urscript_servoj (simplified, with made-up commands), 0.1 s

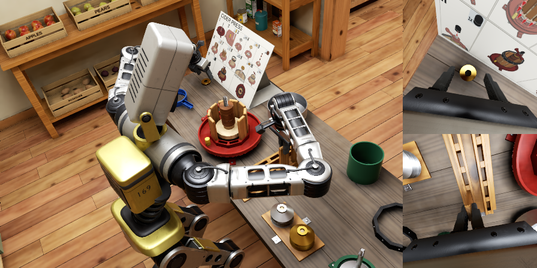R joints 88 44 -85 107 -91 93 -108, 427 -170 121, 0 0 -100, 17 99 0, 10. L joints 97 57 -119 62 -80 52 15, 573 484 50, 33 6 -94, 18 -98 0, 68. Torso joints 348. Base. Camera -253 -817 1139, 36 63 -69, 78 -61 -16
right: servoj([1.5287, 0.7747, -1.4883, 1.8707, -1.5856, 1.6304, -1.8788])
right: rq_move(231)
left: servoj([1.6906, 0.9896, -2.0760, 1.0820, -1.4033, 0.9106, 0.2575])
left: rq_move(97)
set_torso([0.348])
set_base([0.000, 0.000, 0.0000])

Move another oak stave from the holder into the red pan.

right: servoj([1.5934, 0.7473, -1.4436, 1.8654, -1.5144, 1.7026, -1.8242])
right: rq_move(255)
left: servoj([1.6897, 0.9892, -2.0757, 1.0806, -1.4024, 0.9103, 0.2563])
